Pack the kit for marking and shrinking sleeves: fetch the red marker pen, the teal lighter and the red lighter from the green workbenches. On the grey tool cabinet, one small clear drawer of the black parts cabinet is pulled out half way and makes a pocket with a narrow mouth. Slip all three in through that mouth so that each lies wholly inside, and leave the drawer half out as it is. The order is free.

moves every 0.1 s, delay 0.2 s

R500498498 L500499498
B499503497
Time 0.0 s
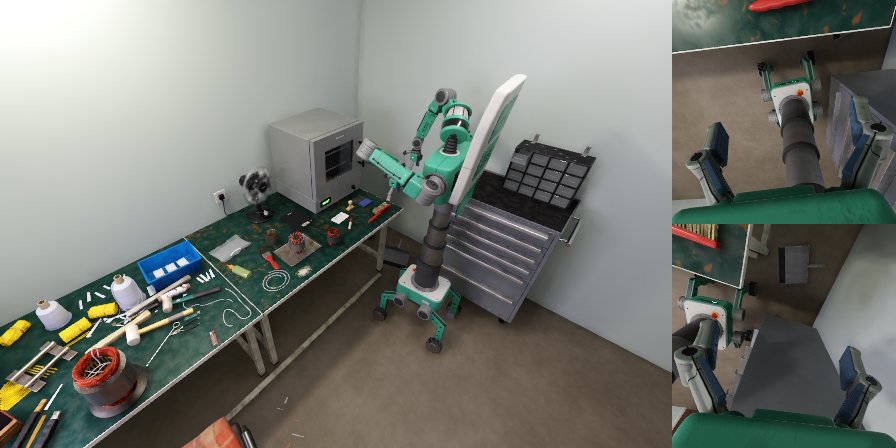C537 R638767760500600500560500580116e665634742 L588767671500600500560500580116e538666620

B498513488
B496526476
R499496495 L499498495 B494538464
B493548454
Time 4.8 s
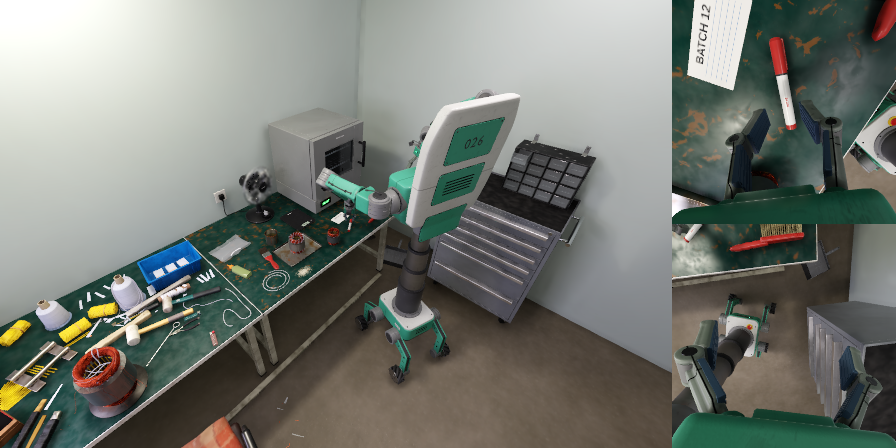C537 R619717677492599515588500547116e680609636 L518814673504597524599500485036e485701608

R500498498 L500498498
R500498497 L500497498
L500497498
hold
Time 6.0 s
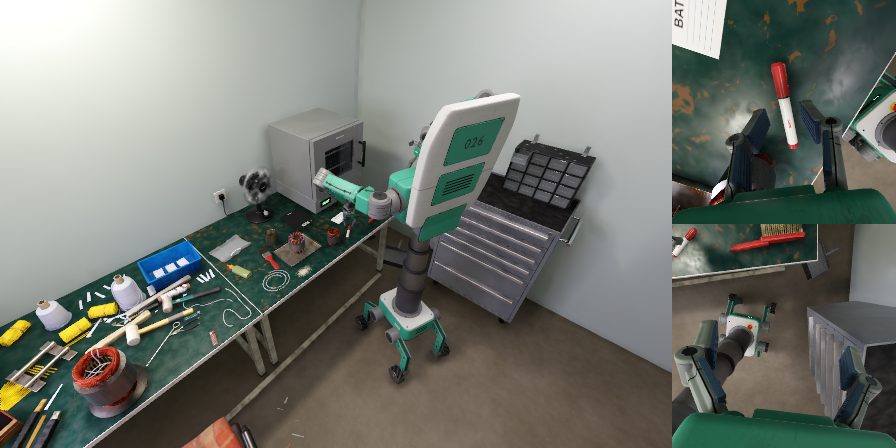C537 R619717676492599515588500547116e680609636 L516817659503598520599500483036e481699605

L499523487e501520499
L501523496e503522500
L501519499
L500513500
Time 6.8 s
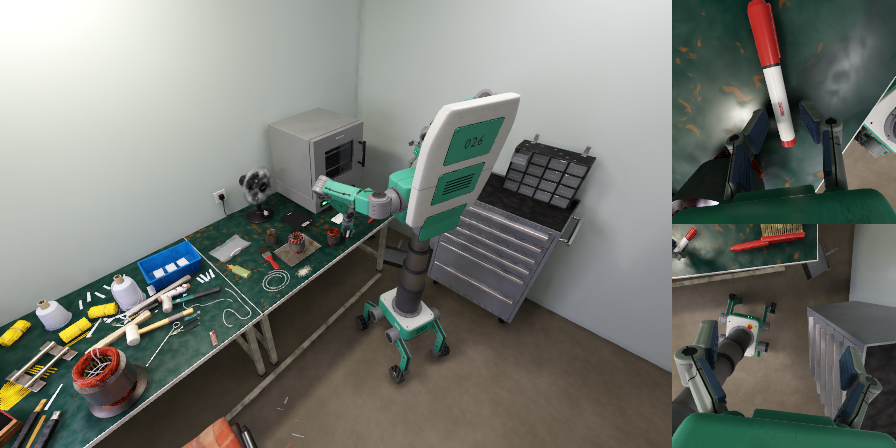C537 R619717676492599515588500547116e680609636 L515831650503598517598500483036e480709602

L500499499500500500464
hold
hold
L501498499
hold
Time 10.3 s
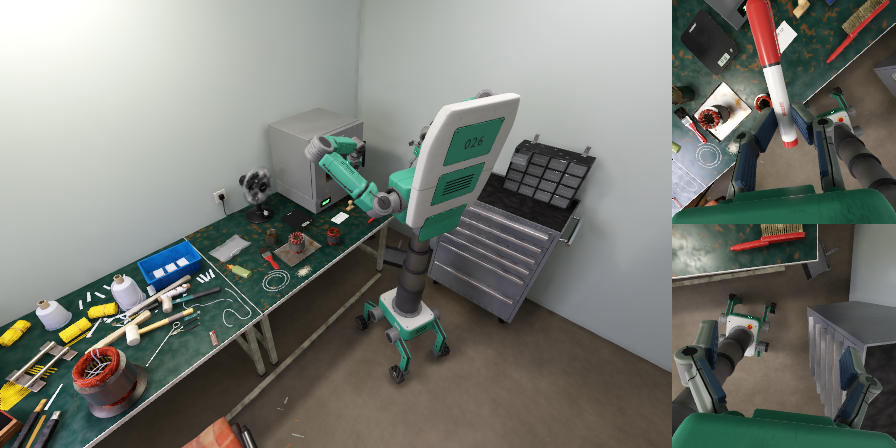C537 R618717676492599515588500547116e681609636 L518716653491596528596501528017e478641570

L505445503502493501500
L506445503502493500500
L506447503502493500500
L505456503502494501500
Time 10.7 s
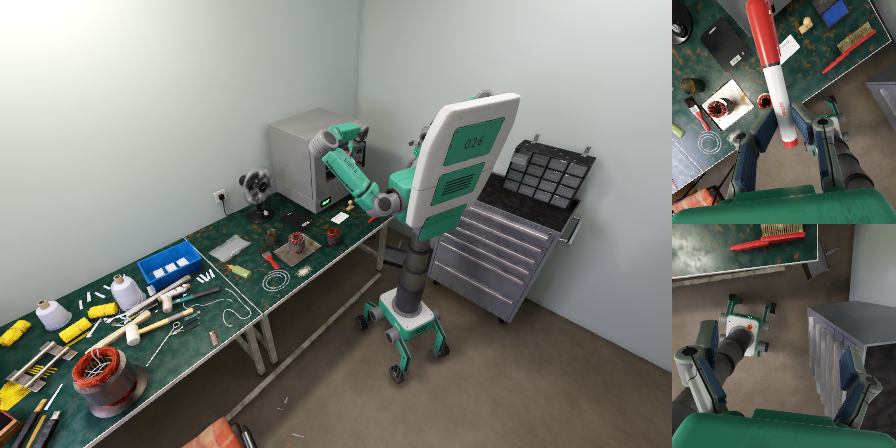C537 R618717676492599515588500547116e681609636 L520693655487595529592501538017e484633566

L503468502501495501500
L502483501
L501494499
hold
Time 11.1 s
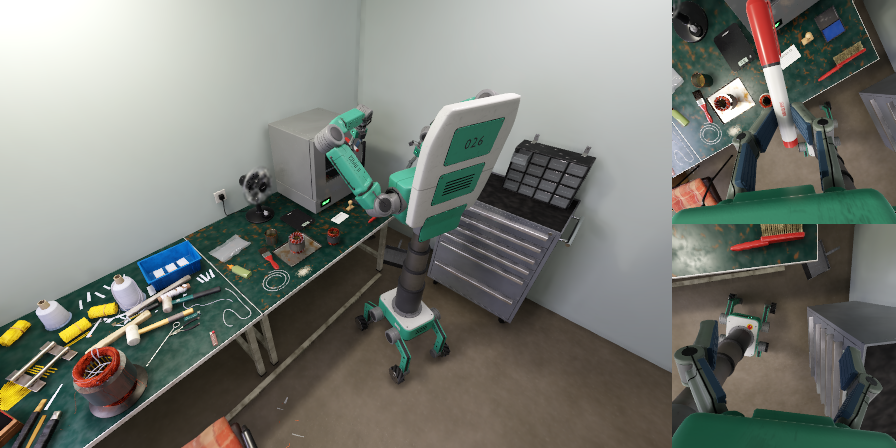C537 R619717676492599515588500547116e681609636 L522674656484594530589500546017e490627565

hold
hold
hold
B498500497
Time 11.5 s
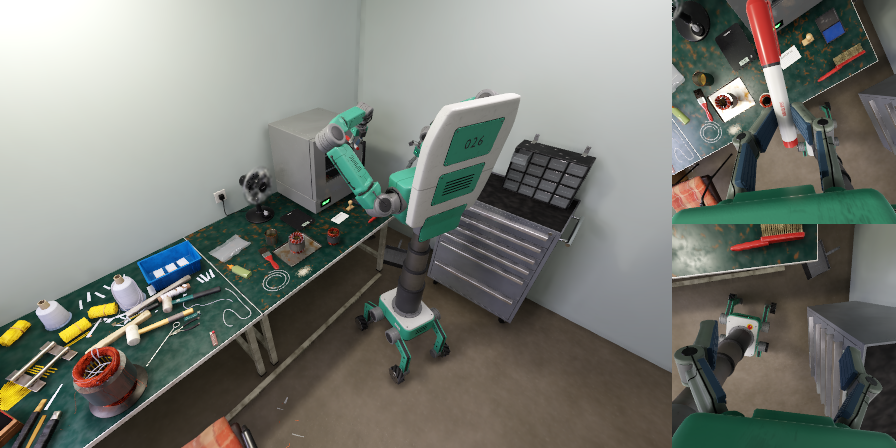C537 R619717676492599515588500547116e681609636 L522673656483594530588500547017e490627565

B492496488
B483491475
B473485462
B465481451
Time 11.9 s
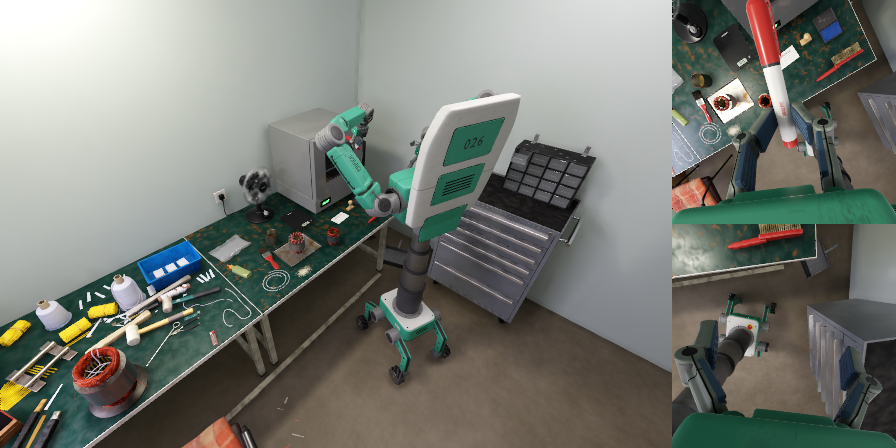C537 R622717675493599515589499545116e683609634 L524674657485594530589500545017e491627566

B458478441
B452476433
B448475426
B446475423
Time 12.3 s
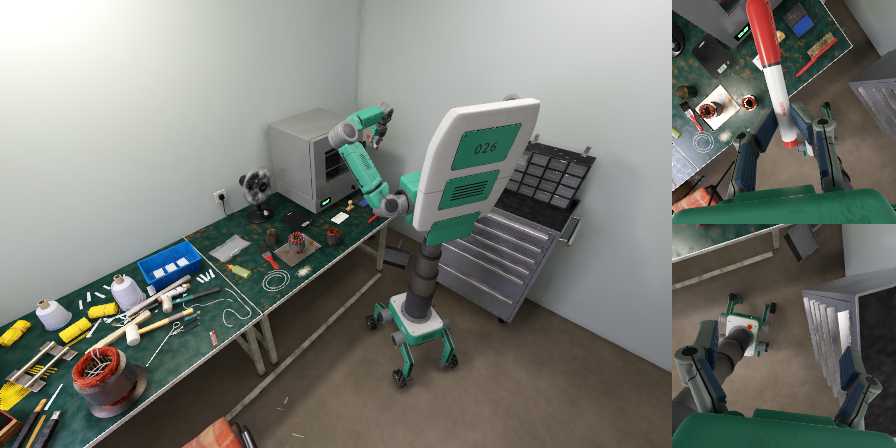C537 R653717661495599516595500530116e705610614 L555673658489594532595500531017e506626574

R498498497501500500500 B445475423
B447475426
B450476429
B456478436
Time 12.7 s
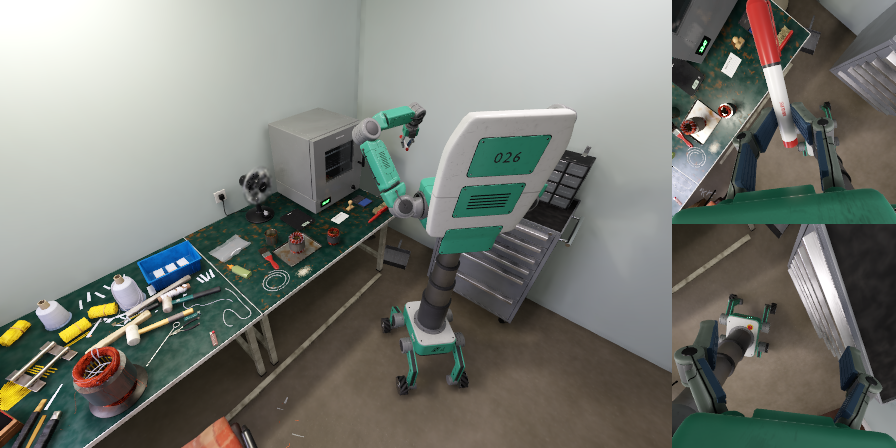C537 R694717633498598517600500508116e731609576 L597673652496594534600501508017e528627581

B461480445
R496498500 B469484456
R496498500 B478488468
B488493481
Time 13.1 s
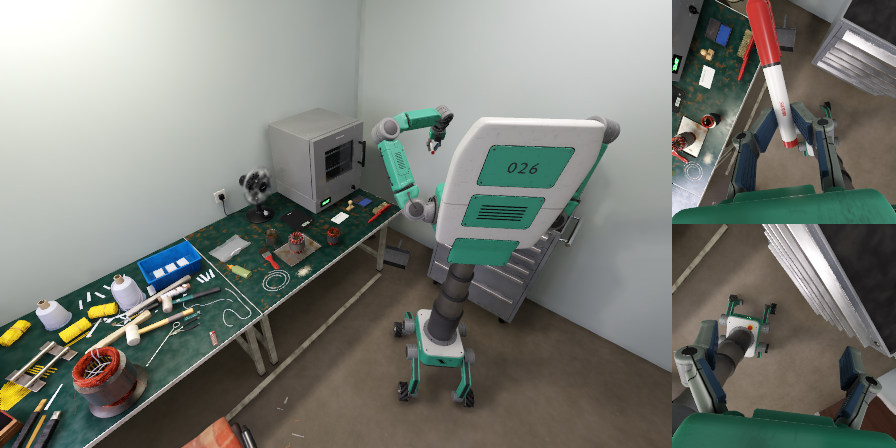C537 R722717602501598518599500489116e749609534 L631673640503594534599501489017e552627583

B497497491
B507497490
B517493479
B527487465
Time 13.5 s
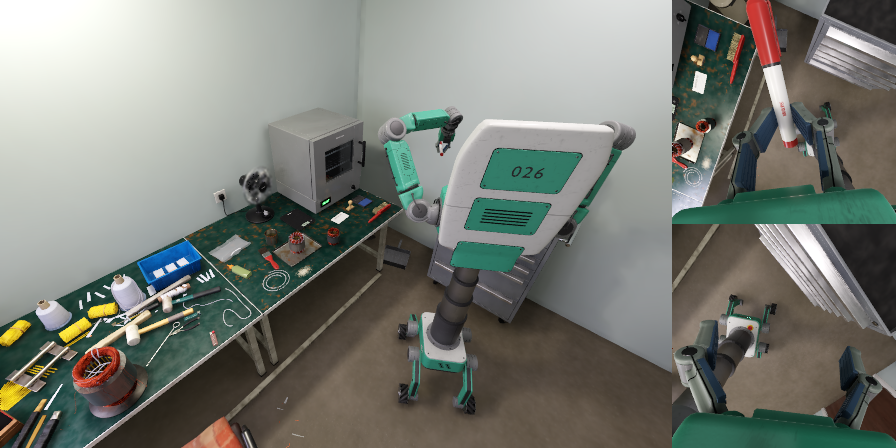C537 R726717596502598518599500485116e751609527 L637673637504594534599501485017e556627583

B535481452
B542477442
B547474434
B551472428
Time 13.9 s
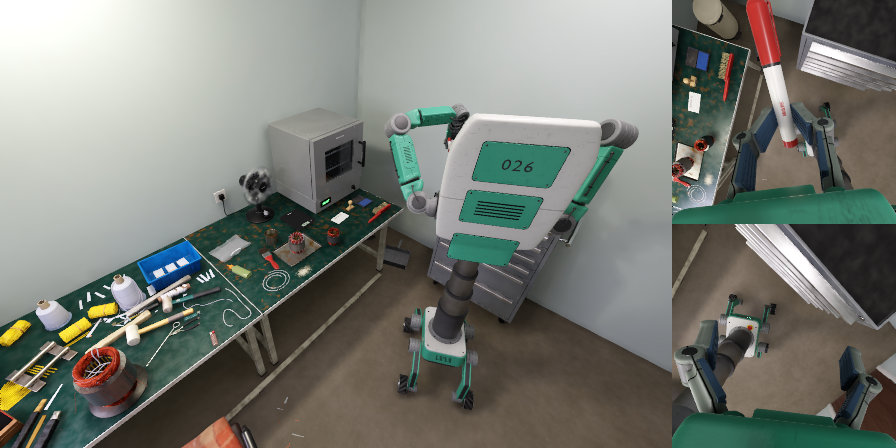C537 R741716599505598517596499474116e759609527 L656673651509594533597499474017e570627602

B554471425
B554472424
B552473425
B549474429
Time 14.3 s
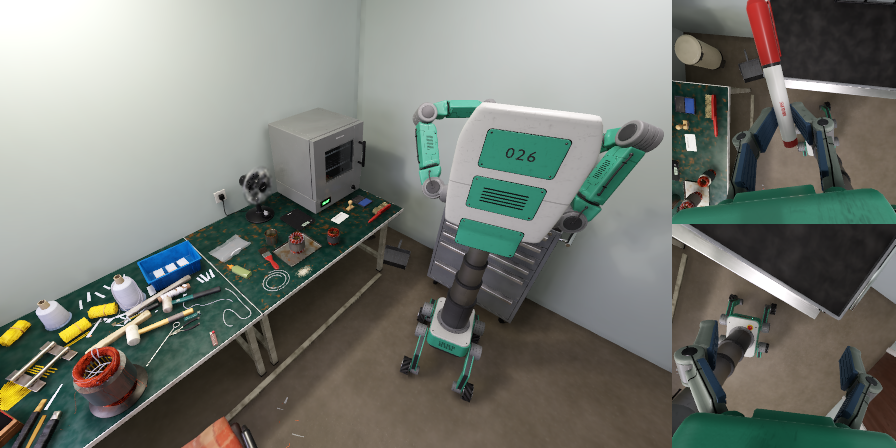C537 R779717597508598515587500451116e779609522 L710673667516594530587501451017e617626644

B545476436
B539479445
B532483455
L498498498500500499500 B523488468
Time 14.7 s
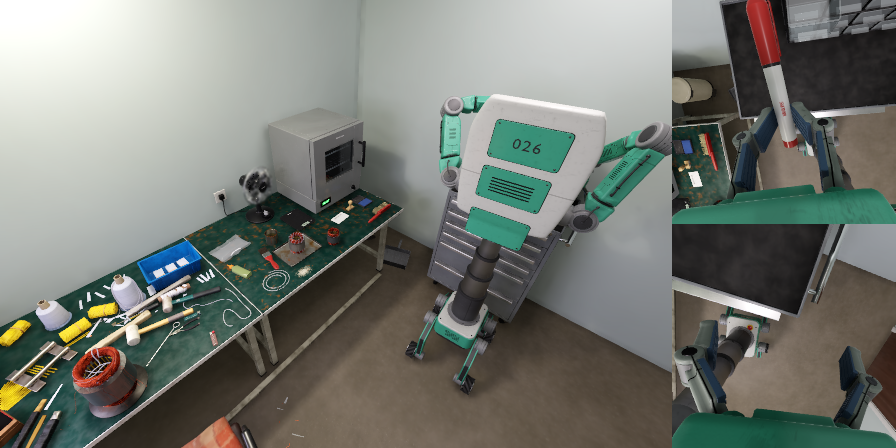C537 R804717590511598514577500437116e789609517 L748673671521594527578501437017e647627662

B513494481
hold
hold
hold
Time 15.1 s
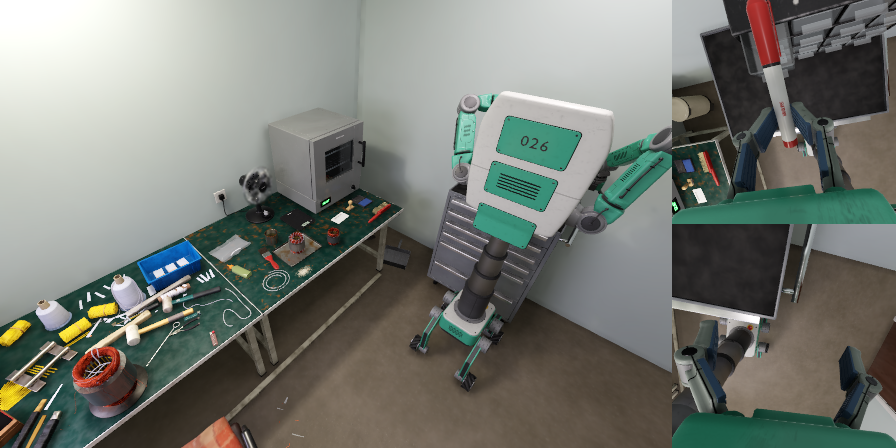C537 R816717584511599513572501430116e796609513 L768673669523594525572501431017e669627672

hold
hold
hold
hold
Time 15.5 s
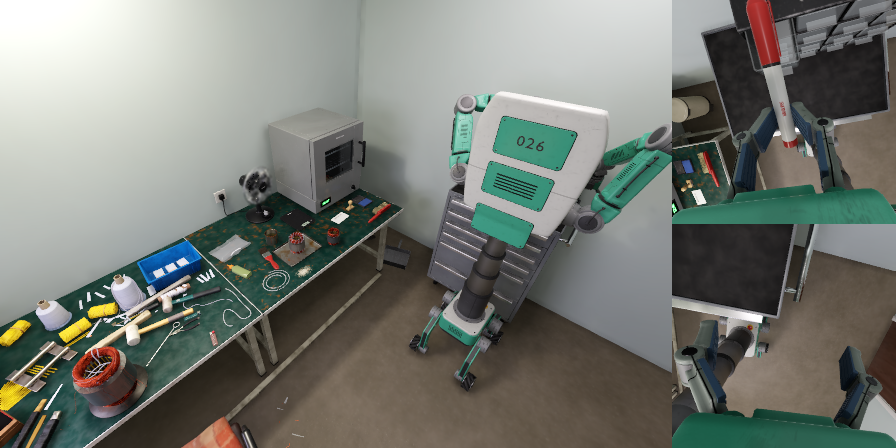C537 R814717585512598512572500431116e795609513 L765673671524594525572500431017e669627672

hold
hold
hold
L499501501498500502500
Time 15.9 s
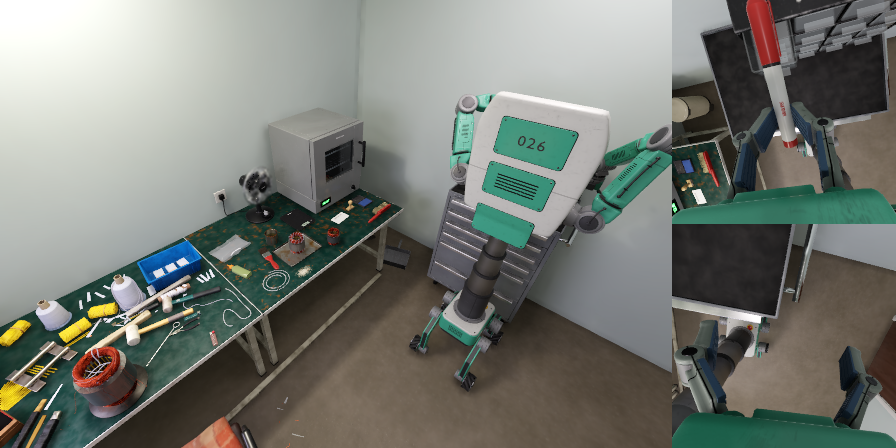C537 R815717584512598513572500431116e796609513 L766673670524594525572500431017e669627672

L500503502495500504500
L501507504491500508500
L502509506488500511500
L503511507487500512500
